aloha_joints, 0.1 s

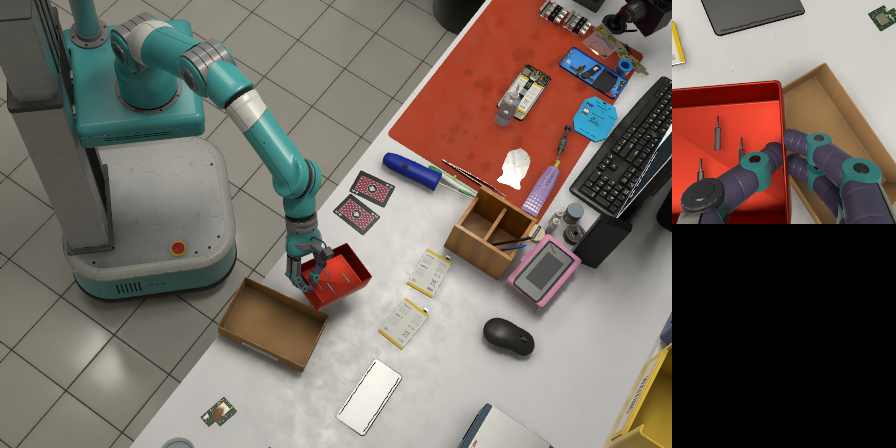R joints 60 48 60 -35 48 93, 321 -567 133, 5 -58 -81, -90 -38 22, 0, tips 0 -6 121, 10 5 122, -10 6 123. Torso joints 431. Camera 113 -1154 1620, 17 42 -89, 98 -19 10
[1.048, 0.841, 1.041, -0.607, 0.842, 1.631, 0.00, 0.000, -0.006, 0.121, 0.010, 0.005, 0.122, -0.010, 0.006, 0.123, 0.431]

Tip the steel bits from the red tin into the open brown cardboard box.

[1.078, 0.837, 0.981, -0.655, 0.916, 1.423, 0.00, 0.000, 0.018, 0.105, 0.010, -0.014, 0.111, -0.010, -0.014, 0.111, 0.431]
